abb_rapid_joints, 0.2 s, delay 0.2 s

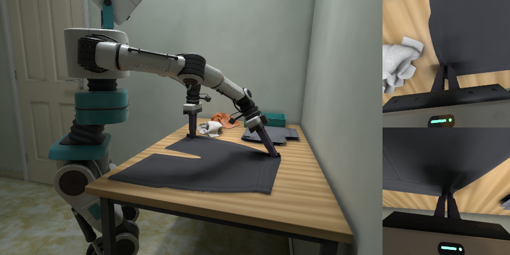R joints 84 11 -113 47 -114 62 -93, 709 -215 800, 44 -32 -84, 59 81 1, 7. L joints 84 31 -102 99 82 -75 34, 445 121 795, 1 0 -100, -59 -81 0, 10. Torso joints 341. Base. Camera 191 -1105 1120, 19 96 -22, 98 -19 2
T_ROB_R: MoveAbsJ [83.7,10.6,-112.8,47.1,-113.5,61.6,-93.0], vmax, fine, tool0;
T_ROB_R: g_MoveTo 7.0;
T_ROB_L: MoveAbsJ [83.7,31.4,-102.4,99.2,81.6,-75.2,33.6], vmax, fine, tool0;
T_ROB_L: g_MoveTo 9.8;
Set_torso [340.6];
Set_base [0.0,0.0,0.0];

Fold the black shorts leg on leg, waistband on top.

T_ROB_R: MoveAbsJ [83.2,10.2,-112.8,45.9,-113.2,61.5,-93.8], vmax, fine, tool0;
T_ROB_R: g_MoveTo 7.8;
T_ROB_L: MoveAbsJ [83.4,31.3,-102.5,99.1,81.6,-75.1,33.7], vmax, fine, tool0;
T_ROB_L: g_MoveTo 4.9;
